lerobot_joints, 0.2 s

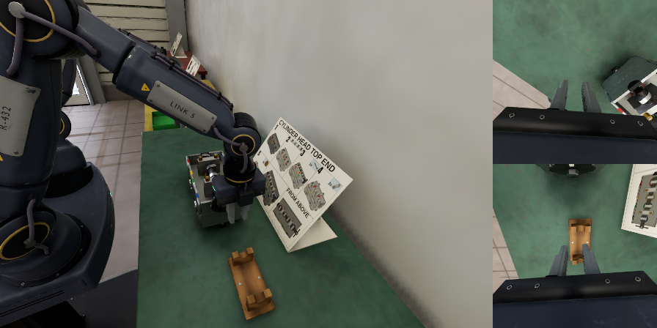R joints -35 37 -57 96 13 57 73, 472 -280 207, 0 0 -100, 100 -7 0, 23. L joints 26 28 29 96 -37 64 -132, 472 279 207, 0 0 -100, 49 -87 0, 23. Torso joints 577. Base. Camera 297 -611 629, 41 71 -58, 88 -46 5
{"right_j1.pos": -34.7, "right_j2.pos": 36.8, "right_j3.pos": -56.9, "right_j4.pos": 96.1, "right_j5.pos": 13.1, "right_j6.pos": 56.6, "right_j7.pos": 72.7, "right_grip.pos": 21, "left_j1.pos": 25.9, "left_j2.pos": 27.8, "left_j3.pos": 29.0, "left_j4.pos": 96.3, "left_j5.pos": -37.3, "left_j6.pos": 64.1, "left_j7.pos": -131.9, "left_grip.pos": 21, "t1.pos": 577.5, "forward.pos": 0.0, "left.pos": 0.0, "turn_left.pos": 0.0}

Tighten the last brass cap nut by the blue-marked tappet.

{"done": true}
